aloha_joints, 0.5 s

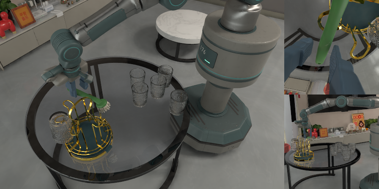R joints -9 78 34 -14 66 72, 811 73 191, 8 -21 -97, 84 53 -4, 38. Torso joints 27. Camera 770 727 789, -25 -66 -71, -94 34 1
[-0.163, 1.356, 0.599, -0.244, 1.146, 1.262, 0.43, 0.027]

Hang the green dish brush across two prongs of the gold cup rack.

[-0.146, 1.110, 0.883, -0.247, 1.105, 1.254, 0.43, 0.027]
